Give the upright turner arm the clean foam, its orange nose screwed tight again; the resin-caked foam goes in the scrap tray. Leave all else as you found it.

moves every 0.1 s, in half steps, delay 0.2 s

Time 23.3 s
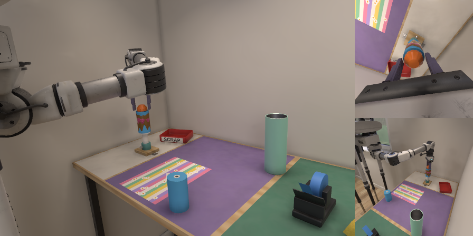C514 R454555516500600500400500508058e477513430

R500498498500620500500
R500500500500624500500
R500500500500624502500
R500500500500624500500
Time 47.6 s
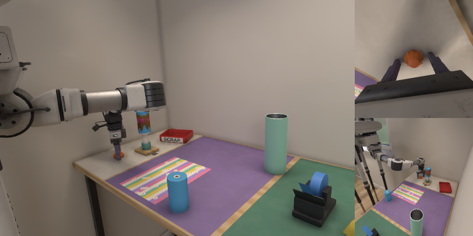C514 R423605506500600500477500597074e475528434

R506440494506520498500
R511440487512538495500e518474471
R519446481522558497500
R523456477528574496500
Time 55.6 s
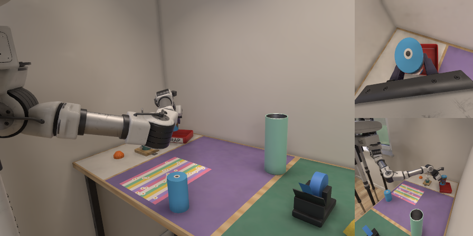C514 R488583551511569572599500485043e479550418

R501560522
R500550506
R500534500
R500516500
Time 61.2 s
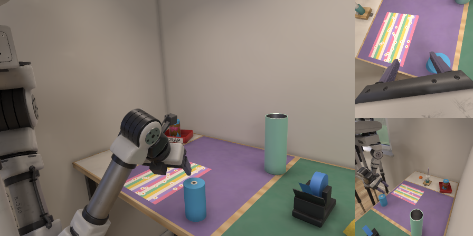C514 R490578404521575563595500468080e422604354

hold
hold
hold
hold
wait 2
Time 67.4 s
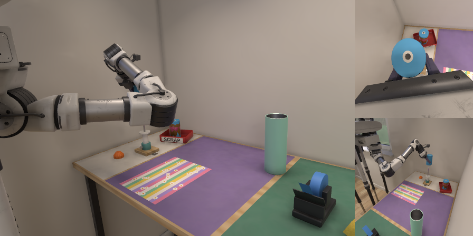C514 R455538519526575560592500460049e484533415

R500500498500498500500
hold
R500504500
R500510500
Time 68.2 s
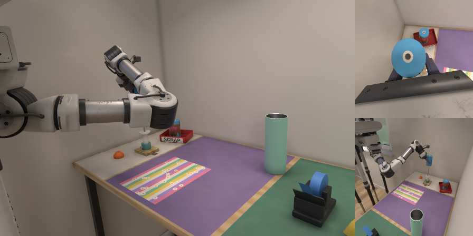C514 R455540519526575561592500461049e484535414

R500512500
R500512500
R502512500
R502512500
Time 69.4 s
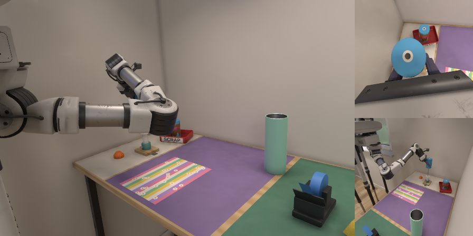C514 R455548519526575561592500461049e483539412

R500512500
R500512498
hold
hold
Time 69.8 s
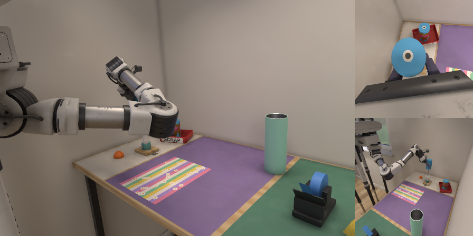C514 R455550519526575561592500461049e483541412

R502500500
hold
R502502500
R500518500e496518498
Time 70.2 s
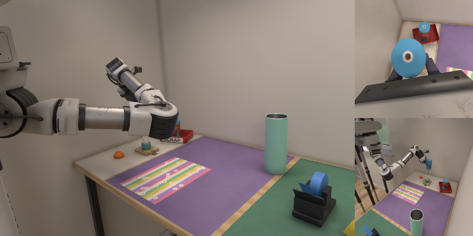C514 R455551519526575561592500461049e483541412

R500542500
R500560500
R500568500
R500570500
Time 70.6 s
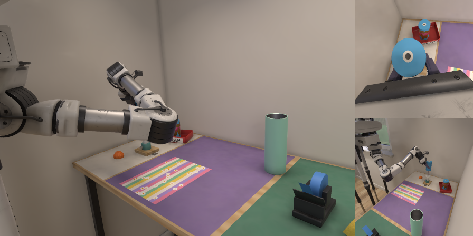C514 R455558519526575561592500461049e482546410

R500570500
R500560500
R500546500
R500526500
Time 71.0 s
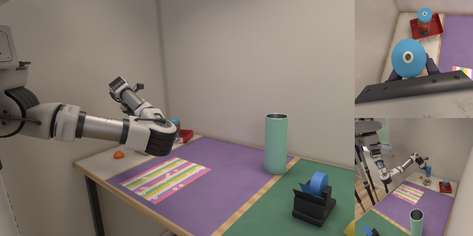C514 R455572519526575560592500461049e481554407

hold
hold
R500506500
R500500500500500500500
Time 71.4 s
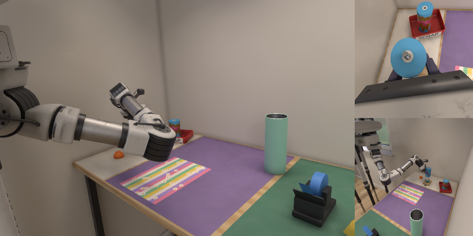C514 R455574519526575561592500461049e480555406

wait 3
R500498500500500500531
hold
hold
R500500500
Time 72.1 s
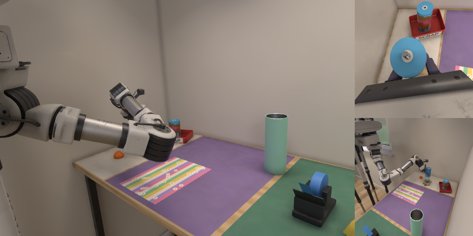C514 R455575519526575561592500461051e480555406

hold
hold
hold
R495500486
R486498465
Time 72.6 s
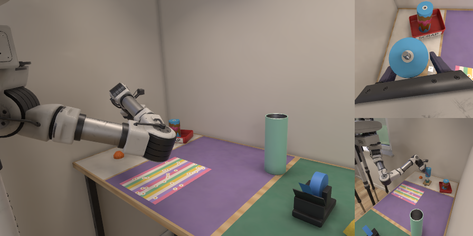C514 R455575519526575561592500461080e480555406

R474496446496496498500
R466496432492490495500
R462504434481474485500
R458514447468456476500
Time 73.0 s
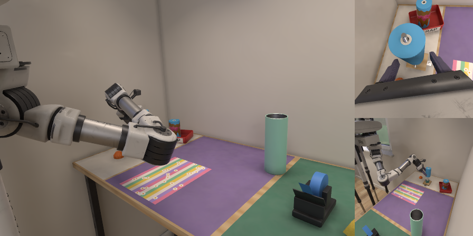C514 R450574509525576560593497464080e481556401

R458524463460438469500
R458530471456428467500
R458530477456424469500
R461528482458422473500
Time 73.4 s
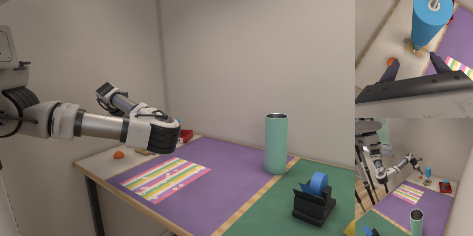C514 R442578501520585548596474506080e485544402

R461526490461420478500
R464524496461418480500e493460549
R464520504463416484500
R465520512463414488500
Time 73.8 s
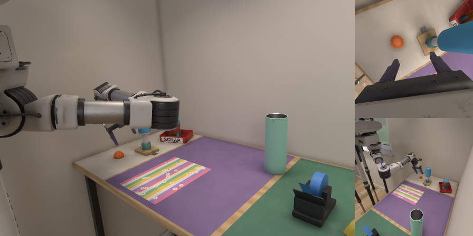C514 R434583498513594531571469563080e485533411

R467518520465412492500
R468518526468412496500e474486564
R472522528472418502500e472498560
R476530526476426504500e471510554
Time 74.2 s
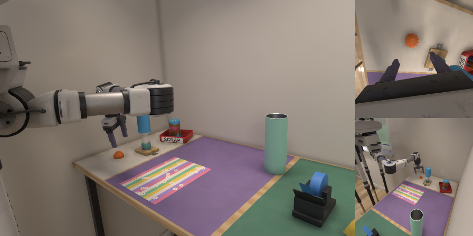C514 R427587502505599513518487597080e481528424

R483536519482446503500
R489538513490468503500
R494532504496486502500
hold
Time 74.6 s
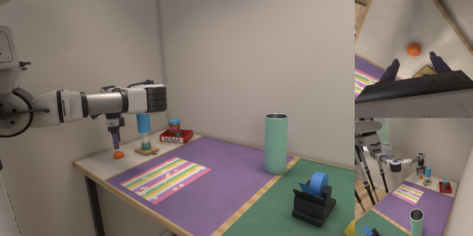C514 R423594506500600500479500598080e476530433

hold
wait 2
R500504502500500500480
R500522500
R500540500
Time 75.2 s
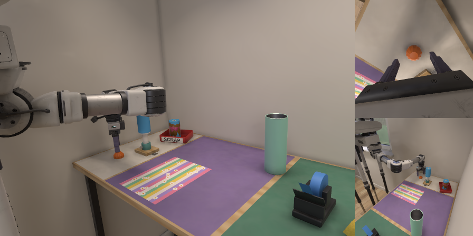C514 R423596506500600500477500597080e476531433

R500546500
R500540500
R500524500
hold
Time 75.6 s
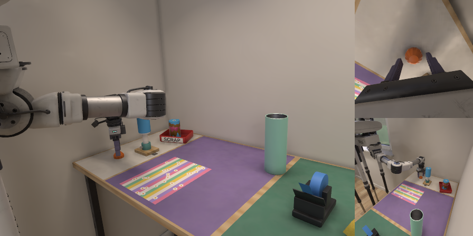C514 R423603506500600500477500597060e475535433

R500502500
R500500500
R500500500500500500460
R500498500500500500460
R500500500500500500460
hold
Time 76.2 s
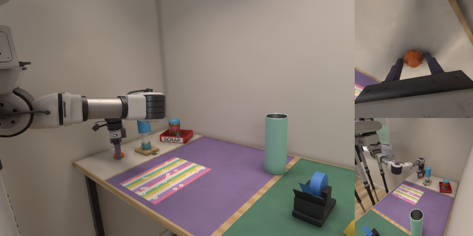C514 R423606506500600500477500597060e475536433

R500500500500500500460
R500500500500500500490
R500496500500498500490
R502478500500498500490
R504454500500496500500
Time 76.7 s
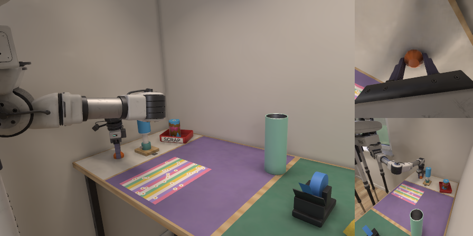C514 R423606506500600500477500597046e475536433

R512428497500484500500
R520408495500472500500
R528396494500460500500e515448481
R534392492500454500500e515452479
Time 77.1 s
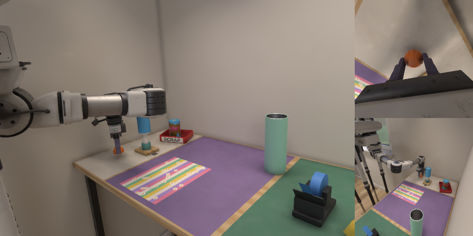C514 R424595506500600500469500595046e477528431

R538392492500448500500
R538392492500446500500
R540392495500444500500
R544394499498442498500
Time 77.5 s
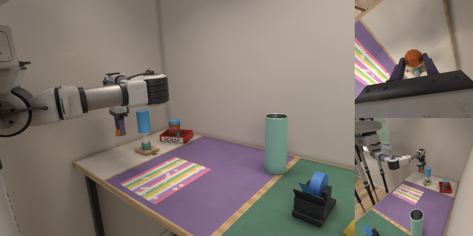C514 R431573504500600500440500580046e479518427

R551400507498438498500
R553410517500438500500e493440492
R554436533500444500500e488450505
R553464545500450500500e485474519
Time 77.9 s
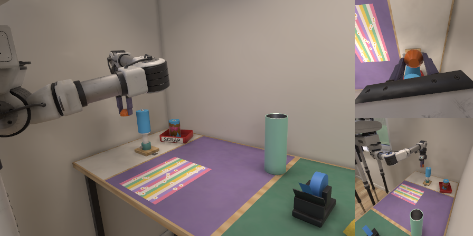C514 R441551505500600500412500548046e479507424

R547498551500456500500
R543518549500462500500
R526530532502474498500
R511532515502486498500
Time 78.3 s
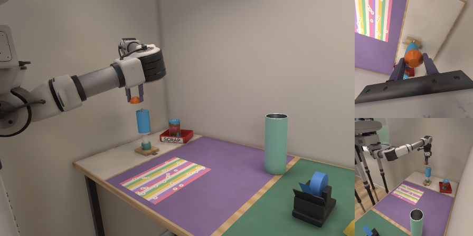C514 R451546513499600499401499516046e476505429

R502522502
R500510500
R500502500500500500500
hold
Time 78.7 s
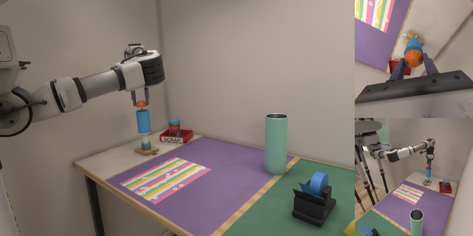C514 R453551516500600500400500507046e476507430

hold
R502502502
R502504502
R502508502
R500512500
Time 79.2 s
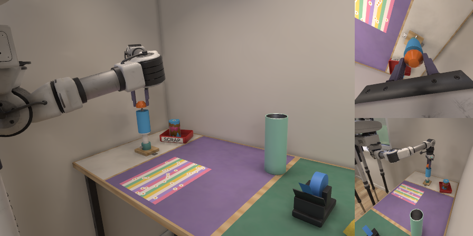C514 R454551517500600500400500507046e476508430

R500512500
R500512500
R500512500
R500512500
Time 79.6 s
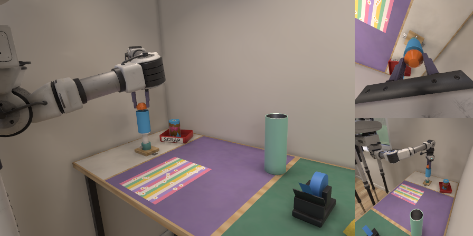C514 R454553517500600500400500507046e476509430

R500508500
hold
R500500500
hold
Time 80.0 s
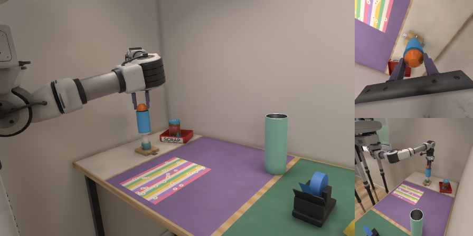C514 R454554517500600500400500507046e477509430

hold
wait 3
R502500498500548500500
R502502498500596500500
R502502498500622500500
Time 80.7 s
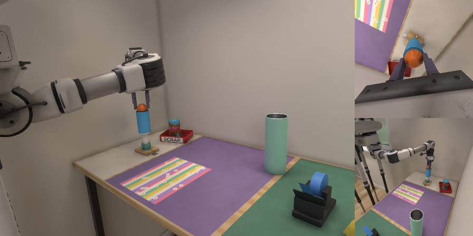C514 R454554517500600500400500509046e477509430

R500502496500624500500
R500502496500626500500
R500502496500626500500
R500502494500624500500
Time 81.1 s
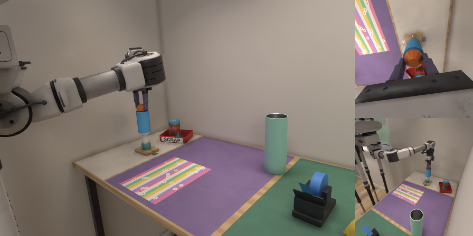C514 R454554517500600500440500580046e477507429

R500502494500624500500
R498502494498624500500
R498502494498626500500
R496502494498626500500
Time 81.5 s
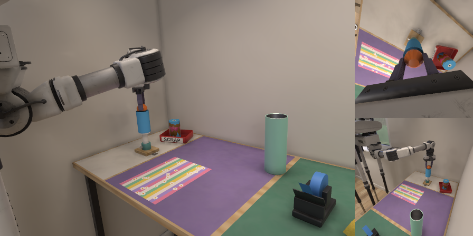C514 R454554517500600500522500597046e476504429

R496502494498624500500
R496502494498624500500
R496502494498624500500
R496502496498624500500
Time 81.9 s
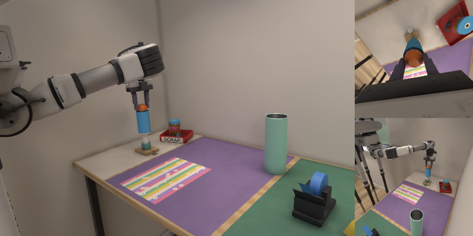C514 R454554517500600500589500545046e475500428

R494502496498624500500
R494502496500624500500
R494502498498624500500e494484500
R496502498498624500500
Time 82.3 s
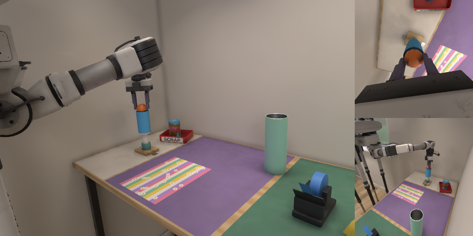C514 R454554517500600500592500461046e474495428

R496502498498626500500
R496502500498626500500e494490502
R496502500500624500500e500504502
R496502500500624500500
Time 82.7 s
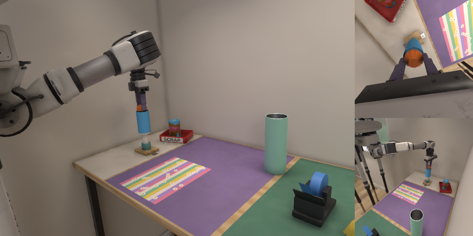C514 R454554517501600500529500404046e473492428

R498502500500616502500
R498502500500576502500
R498502500500532500500
hold
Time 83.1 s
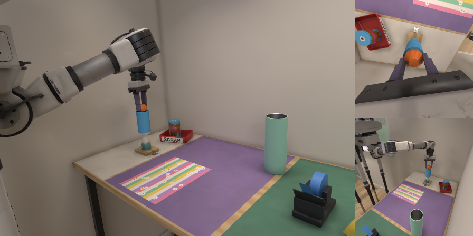C514 R454554517500600500450500414046e472491428

hold
R498502500500500500512
hold
hold
hold
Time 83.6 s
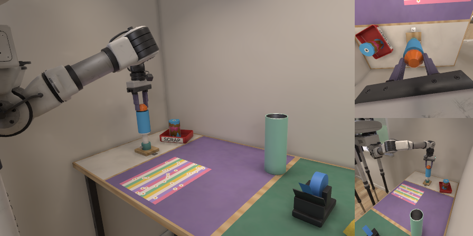C514 R454554517500600500444500417046e472490428

R500500500500492500500
R500500500500450502500
R500500500500406502500
R500500500500382500500
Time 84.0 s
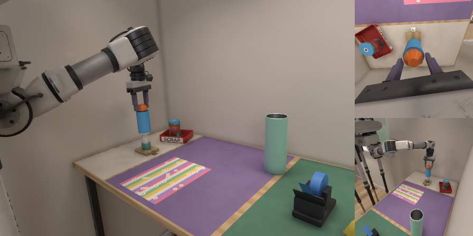C514 R453555517500600500448500414058e472491428

R500500500500378500500
R500500500500376500500
R502500500500376500500
R500500500500376500500
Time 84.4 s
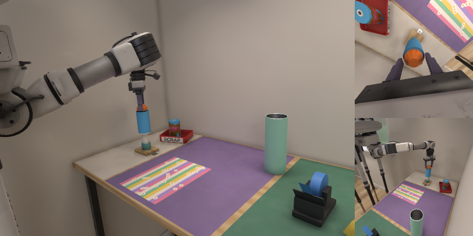C514 R453555517500600500527500404058e474496429

R500500500500376500500
R500500500500376500500
R500498500502376500500
R500500500500376502500
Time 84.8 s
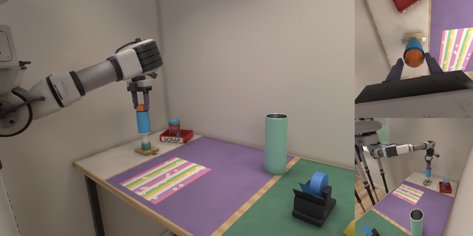C514 R453555517500600499591500459058e475500429

R500500500500376500500
R500500500500376500500
R500500500500376500500
R500500500500376500500
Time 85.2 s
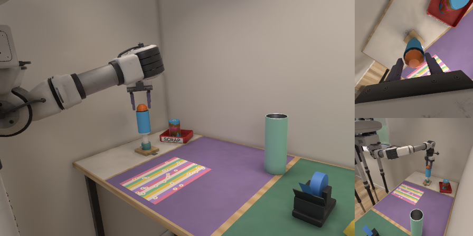C514 R453555517500600500590500543058e476503429

R500500500500376500500
R500500500500376500500
R500500500500376500500
R500500500500376500500
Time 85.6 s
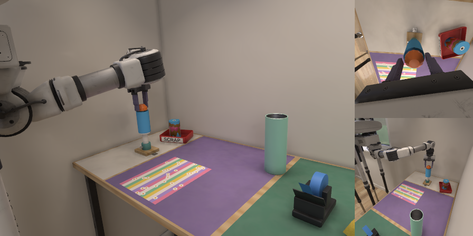C514 R453554517500600500525500597058e476506429

R500500500500376500500
R500500500500376500500
R500500498498376500500
R500500498498376500500
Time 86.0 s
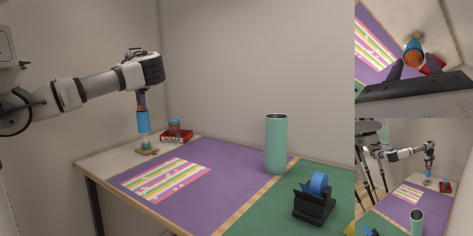C514 R454554517500600500442500581058e477508430

R500500500500384500500
R500500500500424500500
hold
hold
